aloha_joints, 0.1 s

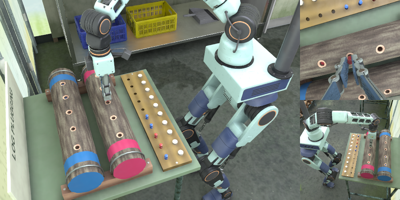R joints -137 -49 -116 97 -48 66 35, 542 0 177, 1 0 -100, -1 100 0, 11. Torso joints 358. Base. Camera 646 746 887, -24 -66 -71, -94 34 0
[-2.398, -0.847, -2.028, 1.695, -0.834, 1.144, 0.605, 0.08, 0.358, 0.000, 0.000, 0.000]

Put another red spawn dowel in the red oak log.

[-2.398, -0.848, -2.029, 1.696, -0.836, 1.143, 0.606, 0.06, 0.358, 0.000, 0.000, 0.000]
